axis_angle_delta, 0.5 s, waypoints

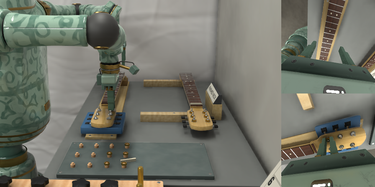R 364 34 56, 0 0 -100, -2 -100 0, 12. L 343 313 141, 0 0 -100, 100 0 0, 75. Base. Camera 502 -1183 469, -3 96 -29, 100 3 -1

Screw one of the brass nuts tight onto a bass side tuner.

right position: 0.1 0.0 -0.3; rotation: 0.00 0.00 -1.00 62.0; gripper: 0.0
left position: 0.0 0.0 0.0
base: 0.0 0.0 0.0
